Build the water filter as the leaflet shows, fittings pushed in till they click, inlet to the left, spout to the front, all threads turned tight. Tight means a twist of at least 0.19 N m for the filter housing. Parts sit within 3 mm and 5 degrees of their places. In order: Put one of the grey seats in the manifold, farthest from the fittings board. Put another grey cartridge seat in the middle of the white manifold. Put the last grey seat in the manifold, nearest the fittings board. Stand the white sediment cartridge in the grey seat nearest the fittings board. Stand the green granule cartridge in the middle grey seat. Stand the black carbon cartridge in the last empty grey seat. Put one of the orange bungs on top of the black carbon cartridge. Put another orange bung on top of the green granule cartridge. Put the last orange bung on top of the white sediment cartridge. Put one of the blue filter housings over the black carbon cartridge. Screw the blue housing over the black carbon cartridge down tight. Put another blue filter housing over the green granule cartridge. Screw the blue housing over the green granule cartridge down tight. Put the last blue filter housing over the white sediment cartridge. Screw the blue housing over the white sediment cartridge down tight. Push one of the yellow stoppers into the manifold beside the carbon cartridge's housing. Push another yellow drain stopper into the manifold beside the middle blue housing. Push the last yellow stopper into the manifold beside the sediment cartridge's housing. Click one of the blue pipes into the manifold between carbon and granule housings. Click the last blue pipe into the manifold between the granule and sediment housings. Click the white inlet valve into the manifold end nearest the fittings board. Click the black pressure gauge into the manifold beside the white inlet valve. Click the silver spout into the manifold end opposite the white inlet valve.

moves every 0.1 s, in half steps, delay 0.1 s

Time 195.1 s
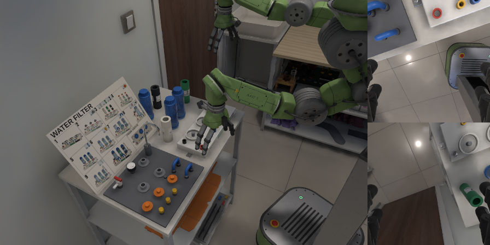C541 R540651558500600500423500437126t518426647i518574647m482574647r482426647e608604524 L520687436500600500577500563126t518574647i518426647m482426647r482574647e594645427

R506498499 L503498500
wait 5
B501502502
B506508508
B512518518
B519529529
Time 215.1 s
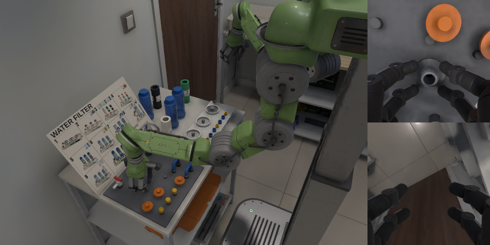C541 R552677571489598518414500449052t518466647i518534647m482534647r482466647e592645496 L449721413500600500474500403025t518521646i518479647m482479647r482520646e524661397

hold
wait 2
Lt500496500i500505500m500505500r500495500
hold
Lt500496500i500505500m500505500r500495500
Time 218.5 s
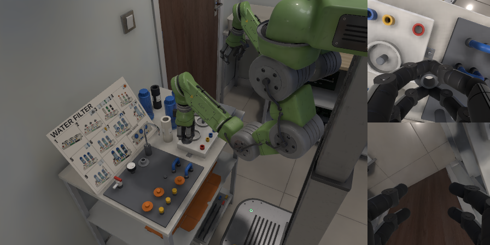C541 R552677571489598518414500450052t518466647i518534647m482534647r482466647e592644496 L494701458500600499475499403000t519506646i518495647m482495647r482506647e544655402

L550504601e486496556
Re499502502 L547508601e487498561
L544510602
L538514594
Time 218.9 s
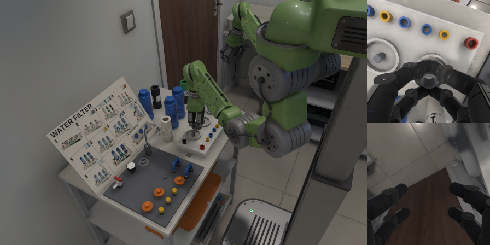C541 R552677571489598518414500449052t518466647i518534647m482534647r482466647e592644496 L505702480500600499475499403000t519506646i518495647m482495647r482506647e541654414

L529520579
L520522555
L512520530
L504514511
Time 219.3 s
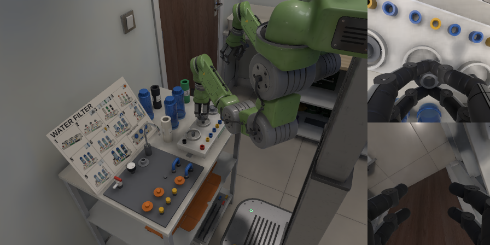C541 R552677571489598518414500449052t518466647i518534647m482534647r482466647e592644496 L511706497500600499475499403000t519506646i518495647m482495647r482506647e539652426

L502506501t500491495i500515492m500516492r500484492
Lt500493497i500513494m500513494r500487494
hold
hold
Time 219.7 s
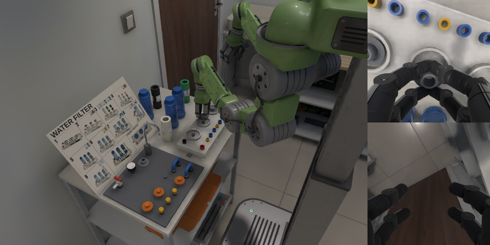C541 R552677571489598518414500449052t518466647i518534647m482534647r482466647e592644496 L512708499500600499475499403000t519506646i518495647m482495647r482506647e539652427

L501502498
L502506497498500499500
L502512497
L501518496
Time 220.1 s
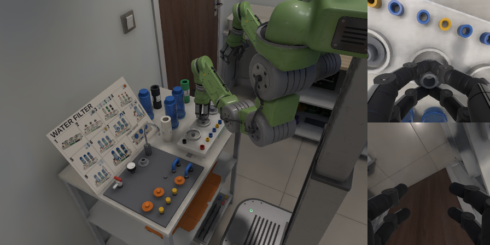C541 R552677571489598518414500449052t518466647i518534647m482534647r482466647e592644496 L512709499501600499475499403000t519507646i518495647m482495647r482506647e539652427

L500522497
L501522498
L501520498
L502514497
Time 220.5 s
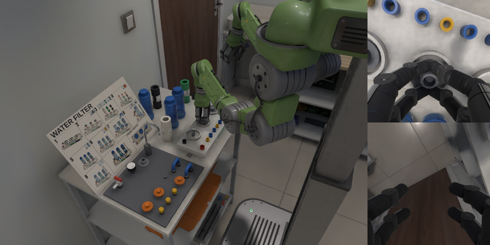C541 R552677571489598518414500449052t518466647i518534647m482534647r482466647e592644496 L512714499501600498475499403000t519507646i518495647m482495647r482506647e539654427

L501508496
Lt500492496i500514493m500514493r500486493
Lt500490495i500515492m500516492r500484492
Lt500489495i500517491m500517491r500483491
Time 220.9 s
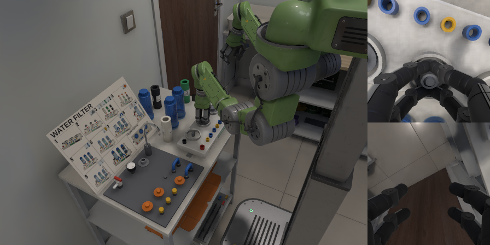C541 R552677571489598518414500449052t518466647i518534647m482534647r482466647e592644496 L512715499501600499475499403000t519507646i518495647m482495647r482506647e539654427

L500500497500500500500i500518491m500518491r500482491
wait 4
L501498498
hold
Li500516491m500517491r500483491
Lt500490494
L500500497t500493495i500512492m500513492r500487492
L501502496t500501498i500501497m500502496r500498496
L502502497t500509500i500490500m500490499r500509499
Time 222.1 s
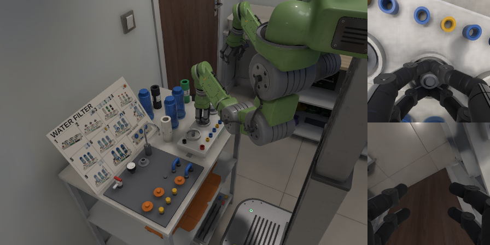C541 R552677571489598518414500449052t518466647i518534647m482534647r482466647e592644496 L512715499501600499475499403000t519507646i518496646m482495647r482506647e539654427

Lt500511501i500487502m500487501r500512501
Li500488502
Lt500504501r500505501
L501500498500500500500t500504502
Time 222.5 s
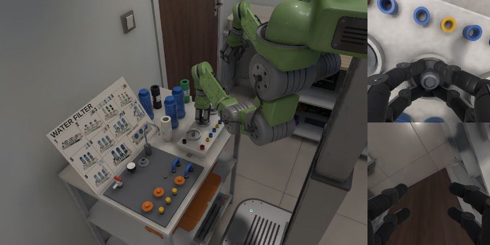C541 R552677571489598518414500449052t518466647i518534647m482534647r482466647e592644496 L512716498501600499475499403009t519513645i518488646m482488645r482515646e539654427

Lt500503501i500499500m500501500r500499500
L501498498t500498500i500506498m500506498r500493498
Lt500495498i500511495m500511495r500488495
L500490497t500496499i500508497m500508497r500491497
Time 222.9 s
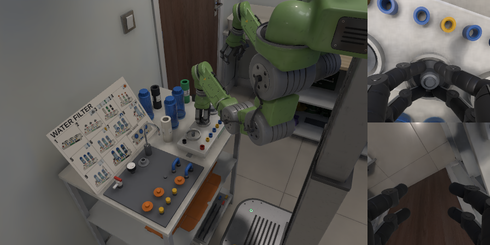C541 R552677571489598518414500449052t518466647i518534647m482534647r482466647e592644496 L512716499501600498475499403006t519513645i518491644m482491644r482511645e539654427

L499476494t500505502i500491503m500491503r500507503
L496468479500502500500t500506503i500487505m500490504
L494466457500504500500t500504502i500488504
L487468433500512500500i500496501
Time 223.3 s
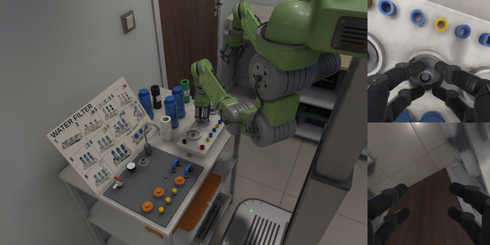C541 R552677571489598518414500449052t518466647i518534647m482534647r482466647e592644496 L511711496500600499474499404014t519515646i518485646m482486646r482514646e539653426

L481476415500524503500i500501500
L474484405500534503500
L469490401500538503500i500501500
L466494404500538503500
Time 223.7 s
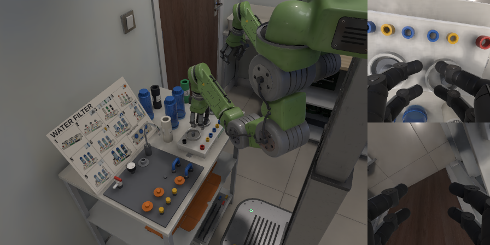C541 R552677571489598518414500449052t518466647i518534647m482534647r482466647e592644496 L507706478499600500456500410015t519516647i518484647m482484646r482515646e542656413

L464496410500538503500
L462496416500538503500
L461498420502538504500
L457498425502538504500
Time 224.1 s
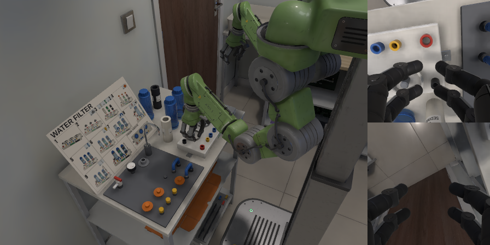C541 R552677571489598518414500449052t518466647i518534647m482534647r482466647e592644496 L498705460497600503433500426015t519516647i518484647m482484646r482515646e546659400

Re500498500 L455498431500540503500e507518482
L453500437500538503500
L451500443502538504500
L449498452502538504500
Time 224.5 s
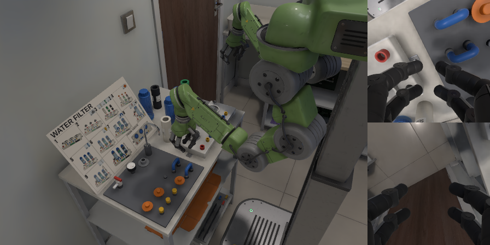C541 R552677571489598518414500449052t518466647i518534647m482534647r482466647e592644496 L487705445497600506413500451015t519516647i518484647m482484646r482515646e548662395

L447500458503538502500
L445500464503538502500
L442500469503538502500
L440500475503538502500
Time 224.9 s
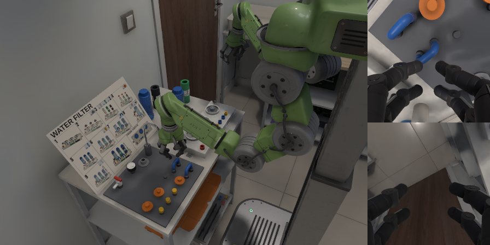C541 R552677571489598518414500449052t518466647i518534647m482534647r482466647e592644496 L476705438498600510403500474015t519516647i518484647m482484646r482515646e544663396

L438502484502538501500
L435502494502538501500
L433504503503536502500
L432508512504536501500
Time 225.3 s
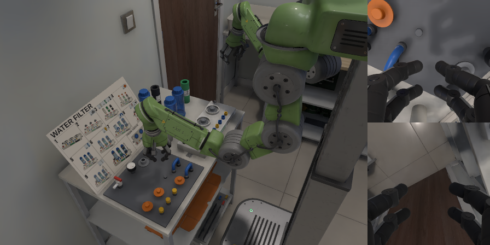C541 R552677571489598518414500449052t518466647i518534647m482534647r482466647e592644496 L463706436501599512400501502015t519516647i518484647m482484646r482515646e533663400

L433510520504534501500
L439516528503526502500
L449524531500516503500
L464524525
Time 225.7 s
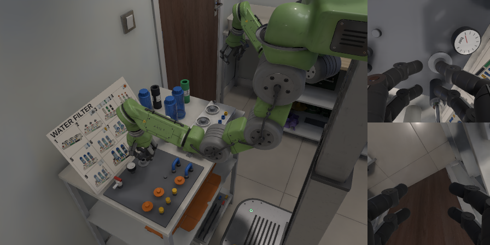C541 R552677571489598518414500449052t518466647i518534647m482534647r482466647e592644496 L449709441504599514403501525015t519516647i518484647m482484646r482515646e519660405

L483522515
L495514506
L500506503502500501500
hold
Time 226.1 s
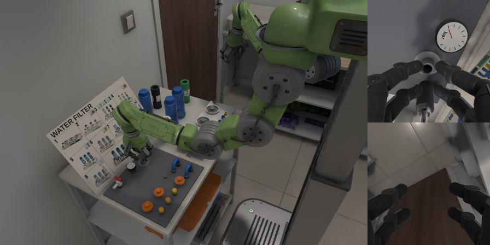C541 R552677571489598518414500449052t518466647i518534647m482534647r482466647e592644496 L445713444504599513403500526015t519516647i518484647m482484646r482515646e514659407

hold
L503500500t500501500r500501500
L504506498t500505500i500495500m500495500r500506500
L504516498t500505500
L504526498500500503500r500504500
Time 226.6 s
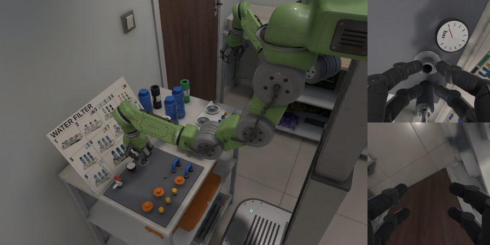C541 R552677571489598518414500449052t518466647i518534647m482534647r482466647e592644496 L445714444504599514403500526018t519517647i518483647m482483646r482517646e514659407

L504532498
L504528498
L503516500500498500500
L503506500
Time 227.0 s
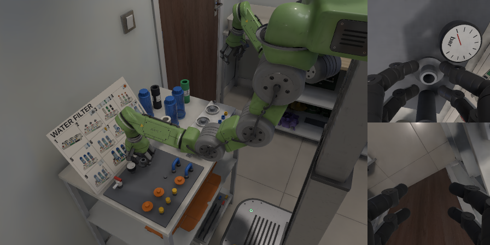C541 R552677571489598518414500449052t518466647i518534647m482534647r482466647e592644496 L445720444503599514403499526025t519521647i518480647m482480646r482521647e515661407

hold
L501500498
Li500499500
Lt500497500i500503500m500502500r500497500
Lt500495500i500505500m500504500r500495500
Lt500495500m500504500
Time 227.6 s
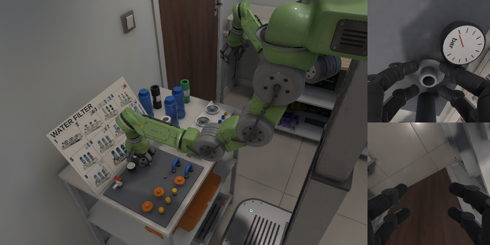C541 R552677571489598518414500449052t518466647i518534647m482534647r482466647e592644496 L446721444503599514403500525024t519520647i518480646m482480646r482520647e515661407

Lt500495500i500505500m500504500r500495500
Lt500495500i500505500m500504500r500495500
Lt500495500i500505500m500504500r500495500
Lt500495500i500506500m500505500r500495500
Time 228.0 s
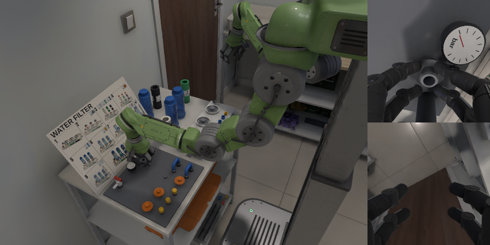C541 R552677571489598518414500449052t518466647i518534647m482534647r482466647e592644496 L446721444503599514403500525013t519513647i518483647m482485646r482514647e515661407

Lt500495500i500506500m500505500r500495500
Lt500495500i500506500m500505500r500495500
Lt500495500i500507499m500505500r500495500
Li500502499m500505500r500495500
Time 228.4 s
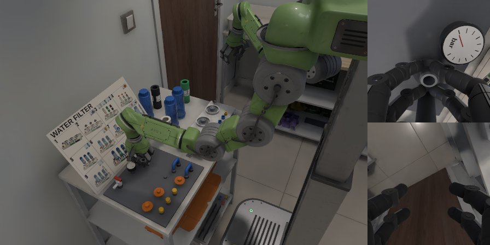C541 R552677571489598518414500449052t518466647i518534647m482534647r482466647e592644496 L446721444503599513403500525005t519507647i518487647m482490647r482509647e515661407

Lt500498499i500504498m500501499r500498499
Lt500495497i500510496m500507497r500492496
Lt500493497i500513496m500510496r500489495
L504500498t500493497i500512496m500511495r500489495
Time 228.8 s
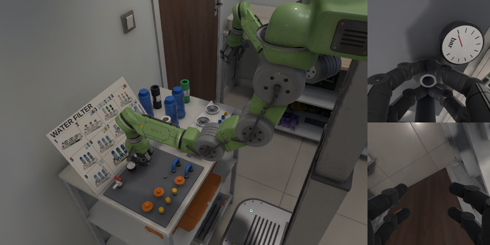C541 R552677571489598518414500449052t518466647i518534647m482534647r482466647e592644496 L445721444503599514403500525000t519504646i518490646m482492646r482506646e515661407

L505488497t500492497i500512496m500512495r500488495
L507474495t500491496i500513494m500513494r500487494
L520458485500496500500t499490495i500514493m500514493r500486493
L538448474500490500500i500515492m500516492r500484492
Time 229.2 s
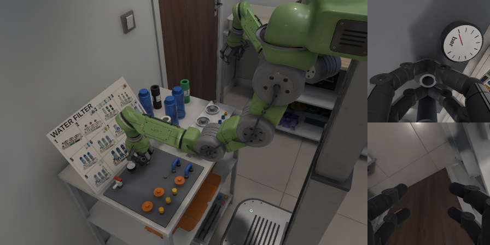C541 R552677571489598518414500449052t518466647i518534647m482534647r482466647e592644496 L446719444503599514403499525000t519503646i518492646m482493646r482505646e516661406

L559450468500480500500t500489494i500516492
L572454468500470500500
L576464476500466497500
L572472486500464497500i500513494
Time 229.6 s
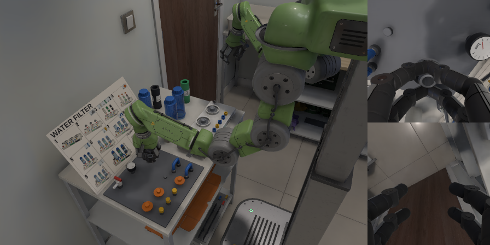C541 R552677571489598518414500449052t518466647i518534647m482534647r482466647e592644496 L457708438500599514401498511000t519502645i518495645m482494646r482504646e527663402

L569480496500464497500
L567484505500464497500
L564488513500464497500
L561488520501464498500
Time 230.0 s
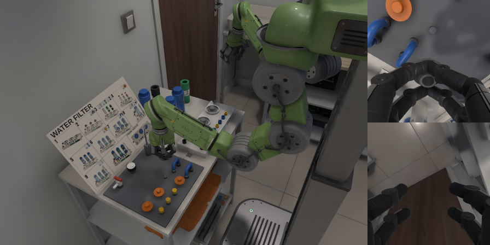C541 R552677571489598518414500450052t518466647i518534647m482534647r482466647e592644496 L473703437496599513402499482000t519502645i518495645m482494646r482504646e544663396

L557492528501464498500
L554494535501464498500
L548498543500464500500
L545500549500464500500
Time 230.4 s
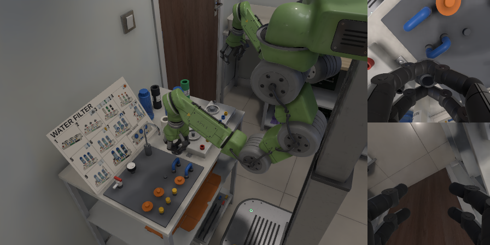C541 R552677571489598518414500449052t518466647i518534647m482534647r482466647e592644496 L484702443493599513409499459000t519502645i518494645m482494646r482504646e549662394

L543502555501464498500
L539502560501464498500
L534506566501464498500
L532508569503464500500
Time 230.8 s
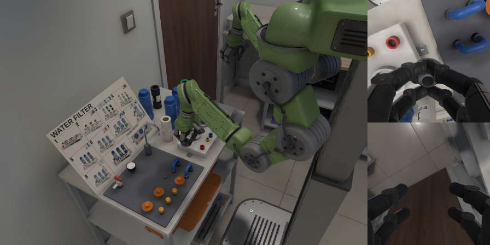C541 R552677571489598518414500449052t518466647i518534647m482534647r482466647e592644496 L493702454490599510423499436000t519501645i518494645m482494646r482504646e550661394

L526510570503466500500
L522512566501468498500
L516514554500474500500
L509514540502480501500
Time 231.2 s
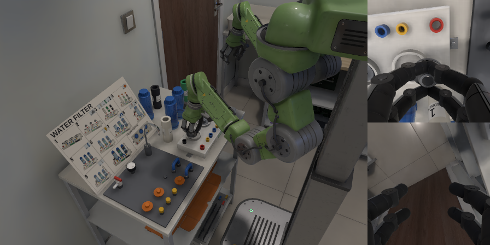C541 R552677571489598518414500449052t518466647i518534647m482534647r482466647e592644496 L498705469488599507442499419000t519501645i518494645m482494646r482504646e546660401

L504514527503488500500t499491496
L503512515
L503508505
hold
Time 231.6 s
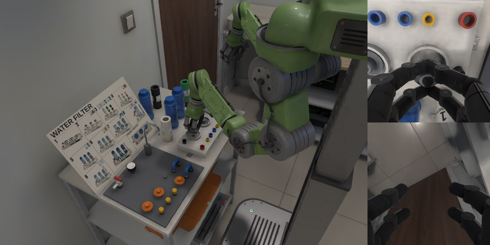C541 R552677571489598518414500449052t518466647i518534647m482534647r482466647e592644496 L500708476487599506450499413000t519501646i518494645m482494646r482504646e545659406

hold
Lm500517492r500484492
hold
hold
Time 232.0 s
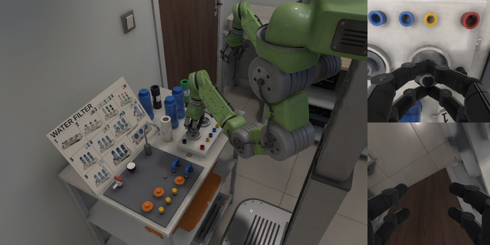C541 R552677571489598518414500449052t518466647i518534647m482534647r482466647e592644496 L500708477487599507450499414000t519502646i518494645m482494646r482505646e545660406

L500498497
Li500514493
L501498496
hold
hold
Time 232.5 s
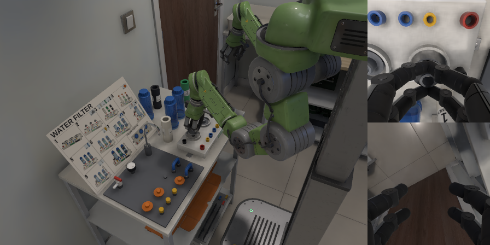C541 R552677571489598518414500449052t518466647i518534647m482534647r482466647e592644496 L500708476487599507450499414000t519502646i518495645m482494646r482505646e545660406

hold
L498500499498500499500
L498502499496500499500
L500508500494500498500
L501514498
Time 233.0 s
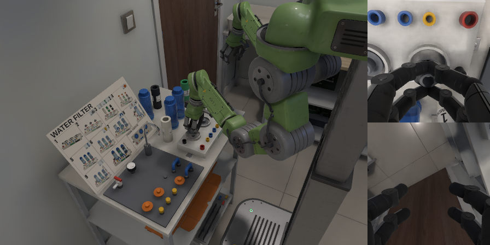C541 R552677571489598518414500449052t518466647i518534647m482534647r482466647e592644496 L499708476488599505450498414000t519502646i518495645m482494646r482505646e544659407

L501520498
L501524496
L502524497
L501518498500500500500
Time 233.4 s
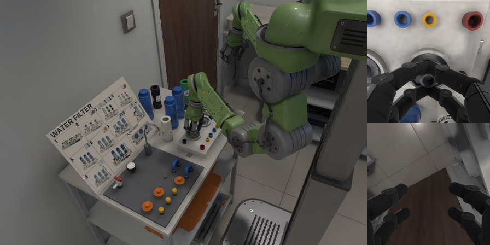C541 R552677571489598518414500449052t518466647i518534647m482534647r482466647e592644496 L499713476489599503450497414000t519502646i518495645m482494646r482505646e544660407

L501512498
hold
hold
L501500498
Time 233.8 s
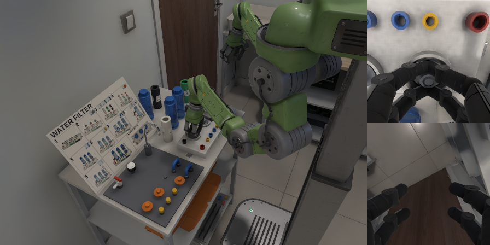C541 R552677571489598518414500449052t518466647i518534647m482534647r482466647e592644496 L500715477489599503450497414000t519503646i518494645m482494646r482505646e544661407

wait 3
L501498498
hold
Lt500490494i500513494m500516492
Lt500491494i500512494
Lt500492494i500511494m500515492r500485492
R498490496 L500500497t500495495i500508495m500512493r500488493
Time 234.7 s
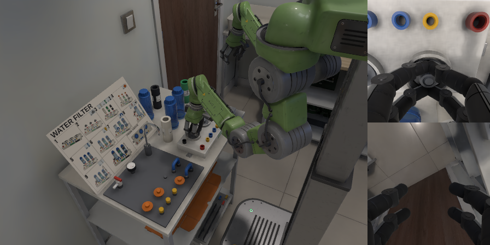C541 R552677571489598518414500449052t518466647i518534647m482534647r482466647e592644496 L500715477489599503450497414000t519503646i518495645m482494646r482505646e544660408

R495480491500498500500 L501502496t500504499i500498499m500502497r500499497
R480472474500496500500 Lt499514501i500488502m500491500r500510500
R460472450500494500500 Lt499517502i500484503m500488501r500513501
R442474431500494500500e489504481 Lt500512502i500486504m500490502e500498500
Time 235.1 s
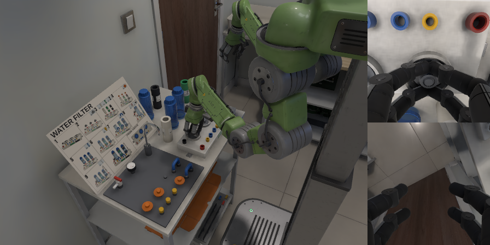C541 R550674569489598517414500448052t518466647i518534647m482534647r482466647e591643496 L500715476489599503450497414000t519508645i518493644m482492645r482507645e544661407

R433482421500494500500e489508478 Lt500506502i500493502m500495501r500505501
R428490417500494500500 L501492496t500502501i500499500m500504499r500496499
R428496414500494500500 L502476494t500497499i500507497m500511496r500489496
R431498414499494502500 L493460479t500492496i500514494m500516493r500483493
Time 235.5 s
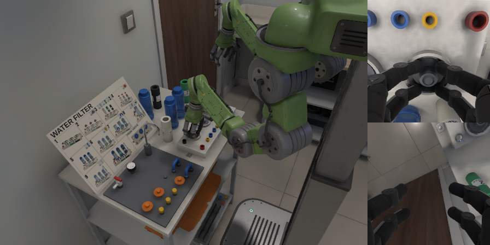C541 R536670554489598518417501445052t518466647i518534647m482534647r482466647e589643491 L499714476489599503450497414015t518516645i518485646m482484646r482516646e544660407

R432500415499494502500 L480448458t500491497i500513495m500513495
R431502414499494502500 L466450434502500501500r500493497
R429504413499494502500e475498490 L456458414t500508504i500490505m500493504r500508504
R428504414499494502500e473494489 L449470403t500507504i500488505m500490504r500510504e510502465
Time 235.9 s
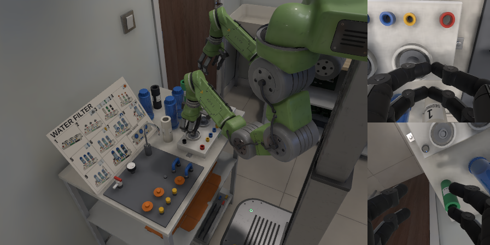C541 R519670533488598517419501441052t518466647i518534647m482534647r482466647e585644487 L494704466488599504450498414000t518509643i518496642m482494643r482506643e546658401

R429506415499494502500 L447480399500498500500
R431508417499494502500 L447490396500498500500m500496501
R431508417 L446492398i500499501
R429510415499494502500 L447498399
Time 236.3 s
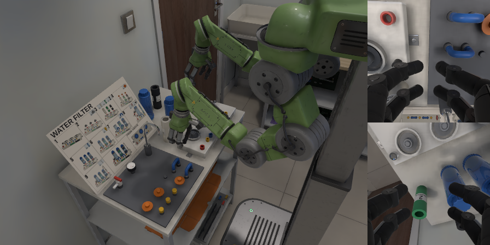C541 R505672518488598517421501438052t518466647i518534647m482534647r482466647e579644485 L484700448489599505450499413015t518516647i518485646m482485646r482515646e548658396

R430512418499494502500 L447502399499500502500
R430516418499494502500 L449508398
R430520418499494502500 L447514399502500501500
R432526422499492502500 L454522410
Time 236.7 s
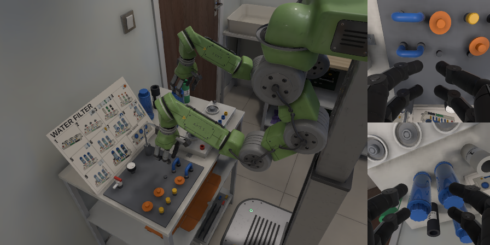C541 R490675500487598516424501435052t518466647i518534647m482534647r482466647e568644482 L472700426489599506450499413015t518516647i518485647m482485646r482516646e548659394

R432532428498492503500 L462528426
R443540439498492503500e462502480 L476528450
R457544455499492504500e472506483 L488524473e496504499
R474540474 L497514490
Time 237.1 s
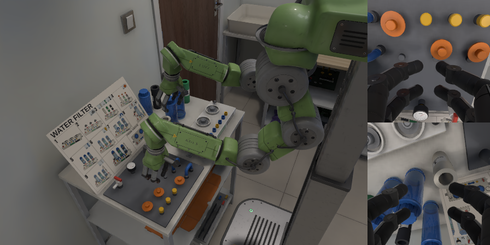C541 R475682485487598515427501431052t518466647i518534647m482534647r482466647e557644477 L463706411489599507450501413015t518516647i518485647m482485646r482516646e545661393

R490530490499496502500
R500516500 L502498501
Le499512502
R502500501
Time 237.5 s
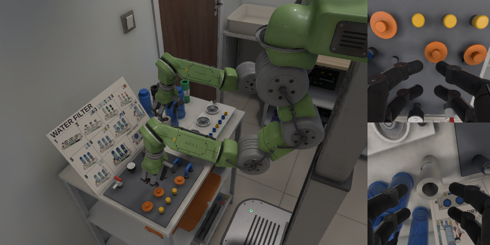C541 R471689481486598515429501429052t518466647i518534647m482534647r482466647e555646475 L463708409488599507450500413015t518516647i518485647m482485646r482516646e545662393

hold
hold
hold
R503498502 L504498501
